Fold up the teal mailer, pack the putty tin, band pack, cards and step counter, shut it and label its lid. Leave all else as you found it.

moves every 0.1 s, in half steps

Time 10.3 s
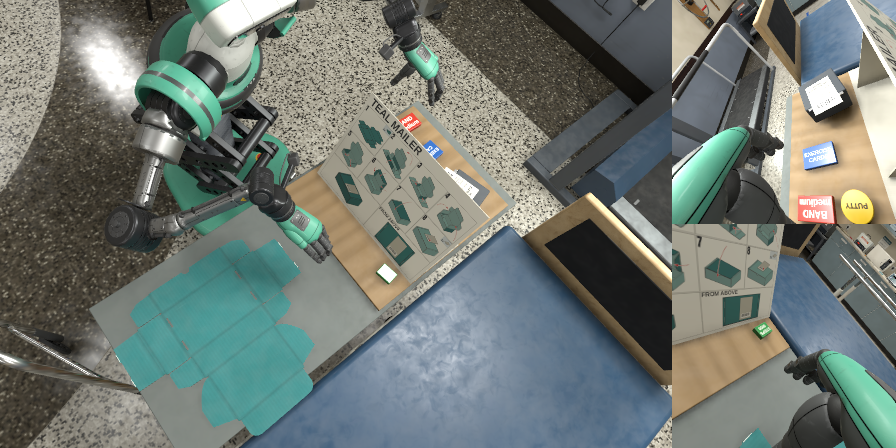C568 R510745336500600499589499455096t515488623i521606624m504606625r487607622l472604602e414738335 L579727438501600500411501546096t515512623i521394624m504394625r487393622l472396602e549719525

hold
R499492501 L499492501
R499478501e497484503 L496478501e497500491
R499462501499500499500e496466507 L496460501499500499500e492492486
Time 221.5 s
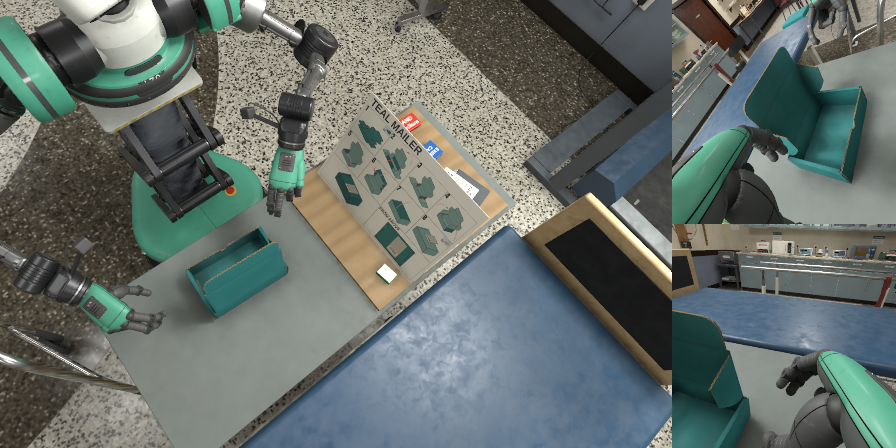C568 R428742293554581524557486419049t515515624i524579626m507579625r490540566l479540559e316715346 L496733361499600490514510599081t515501624i524405625m506405625r490460566l479461559e513723465

L581448558491490502500
L584448559491490502500
L584448559493492501500
L584448559493492501500
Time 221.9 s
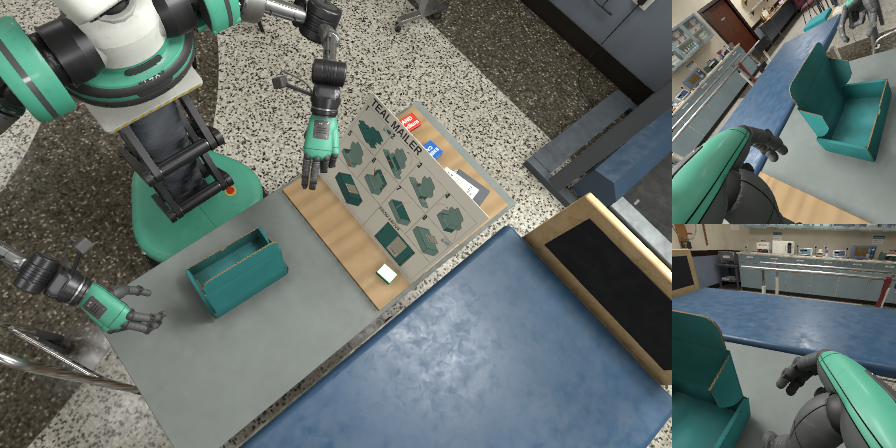C568 R428742293554581524557486419049t515515624i524579626m507579626r490540566l479540559e316715346 L513722374499599484507516598081t515501624i524405625m506405625r490460566l479461559e515715481

L584450559491490502500
L586452557491488502500
L586454557493488501500
L587456556494488499500
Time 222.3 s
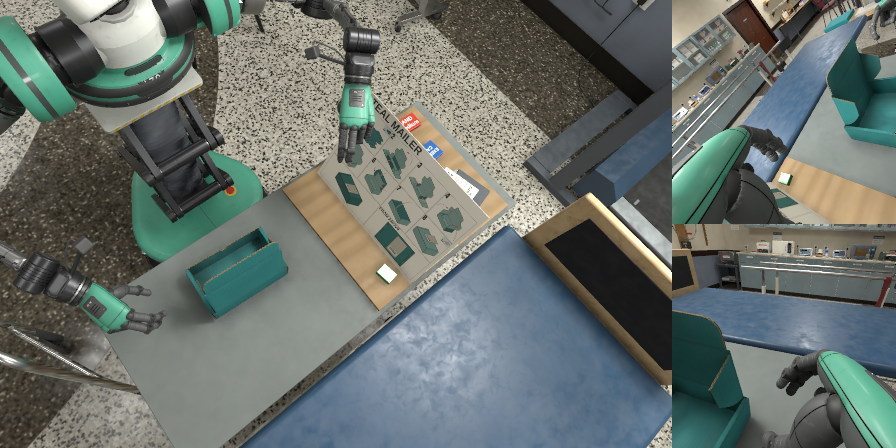C568 R428742293554581524557486419049t515515624i524579626m507579625r490540566l479540559e316715346 L531711386500597477499523597081t515501624i524405625m506405625r490460566l479461559e513707493

L589458555493488498500e493468536
Re498492497 L589460555493488498500
L588460558494488499500
L591466558496486501500
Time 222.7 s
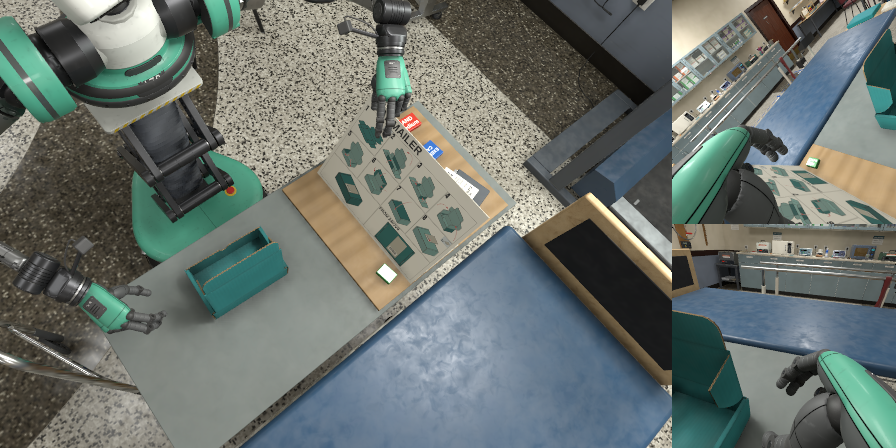C568 R428742293554581524557486419049t515515624i524579626m507579625r490540566l479540559e316714345 L551702398503596472491528596081t515501624i524405625m506405625r490460566l479461559e512702498

L593482557497484500500
L593500557500484500500
L593516554504484499500
L594530551507484499500
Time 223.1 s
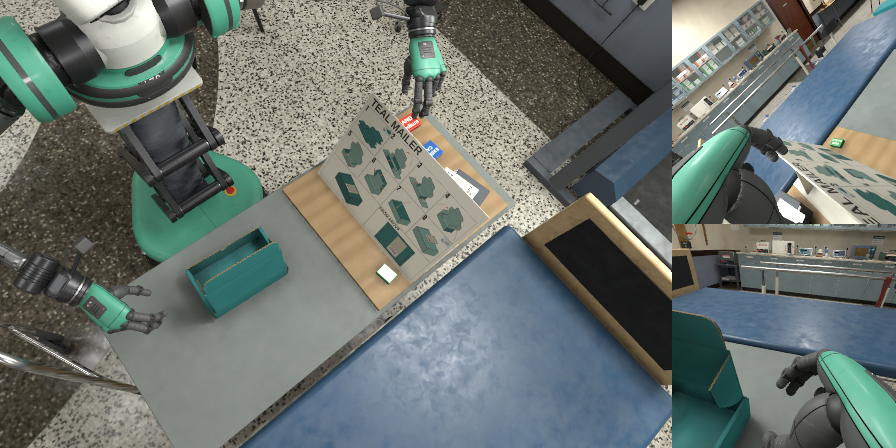C568 R428742293554581524557486419049t515515624i524579626m507579626r490540566l479540559e316714345 L571701410506596472480529594081t515501624i524405625m506405625r490460566l479461559e513700498

L589542549508482501500
L585556543510480503500
L576570532511478501500
L564584521514478502500
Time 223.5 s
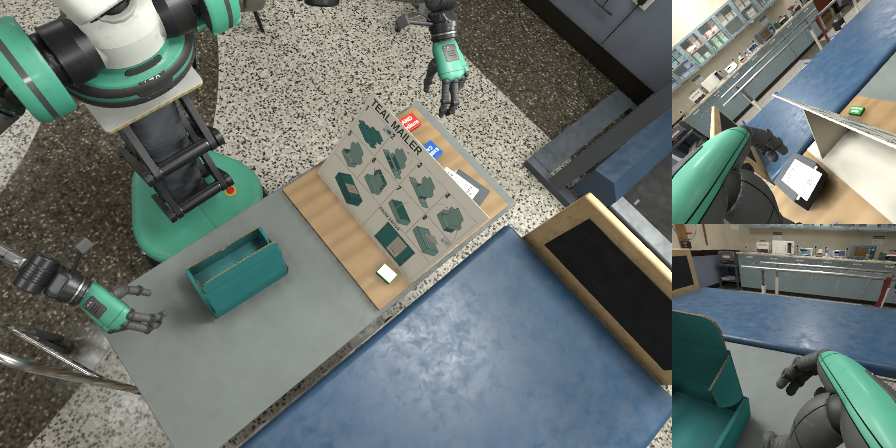C568 R428742293554581524557486419049t515515624i524579626m507579626r490540566l479540559e316714345 L589713419507597479466522591081t515501624i524405625m506405625r490460566l479460559e514702494

L554596511517476502500
L546602504518476501500
L542604502517476499500
L536606500519476495500
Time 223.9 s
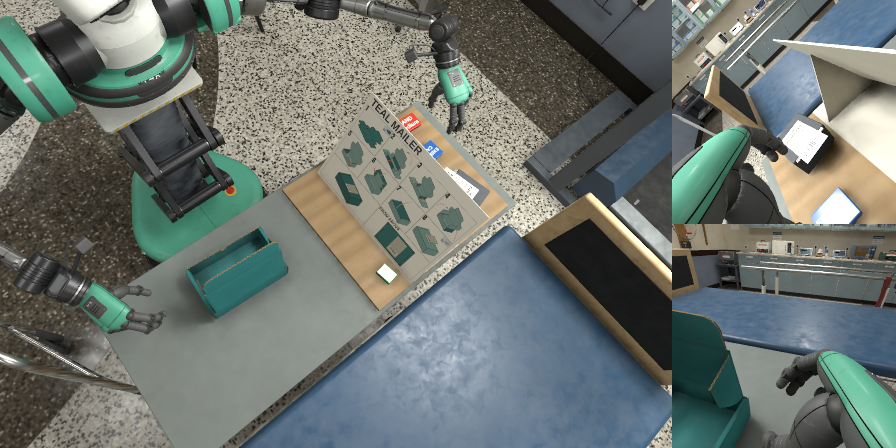C568 R428742293554581524557486419049t515515624i524579626m507579625r490540566l479540559e316714345 L600734422507599492450511586081t515501624i524405625m506405625r490460566l479460559e515707488

L526610495523476490500
L516614488528476483500
L506616482530476479500
L501588482524482481500e495524487
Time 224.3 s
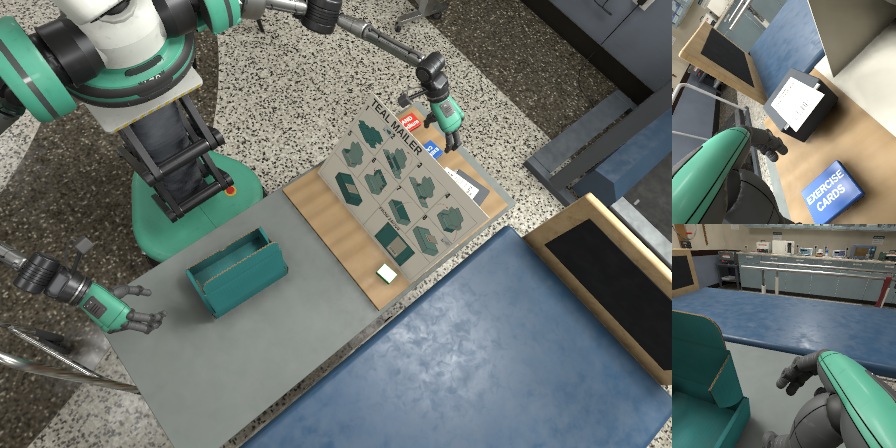C568 R428742293554581524557486419049t515515624i524579626m507579626r490540566l479540559e316714345 L605758421516598513436501577081t515501624i524405625m506405625r490460566l479460559e515713483

L499542488511490489500
L499508496
hold
hold
